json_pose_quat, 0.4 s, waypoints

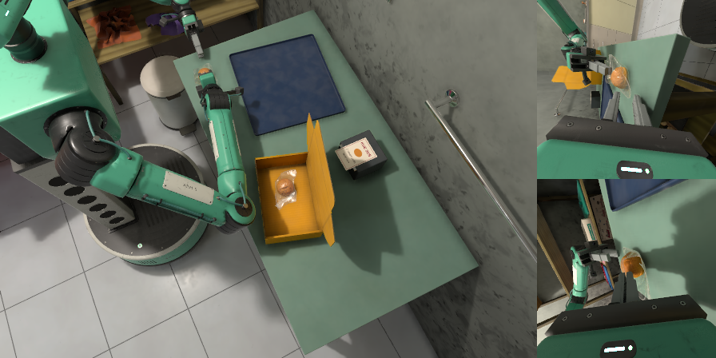R 437 100 47, 5 89 -46, -3 -46 -89, 2. L 463 221 29, -5 -94 -35, 3 35 -94, 24. Base. Camera 305 -747 1187, 15 33 -93, 91 -41 0
{"right": {"position": [0.437, 0.100, 0.047], "rotation": [0.519, -0.854, 0.026, -0.015], "gripper": 0.002}, "left": {"position": [0.463, 0.221, 0.029], "rotation": [0.011, -0.024, -0.821, 0.571], "gripper": 0.024}, "base": [0.000, 0.000, 0.000]}

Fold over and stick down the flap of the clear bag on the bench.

{"right": {"position": [0.437, 0.101, 0.047], "gripper": 0.003}, "left": {"position": [0.467, 0.209, 0.033], "rotation": [0.009, -0.027, -0.854, 0.520], "gripper": 0.007}}
